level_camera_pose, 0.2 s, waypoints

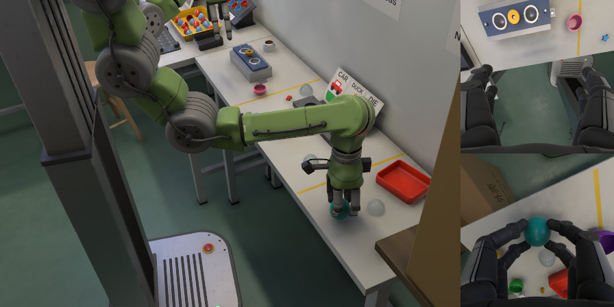R 178 792 707, 0 100 0, -1 0 100, 25, tips 19 -20 146, 18 21 146, -18 18 146, -18 -18 146. L -95 637 1347, 0 100 0, 18 0 -98, 126, tips 18 74 147, 18 -74 147, -18 -74 147, -18 74 147. Camera 843, -6 65 75, 100 10 0
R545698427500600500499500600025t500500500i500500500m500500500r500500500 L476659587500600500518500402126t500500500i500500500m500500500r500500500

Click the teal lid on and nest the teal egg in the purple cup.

R547688432500600500499500600010t499515494i501480493m500480492r501519492
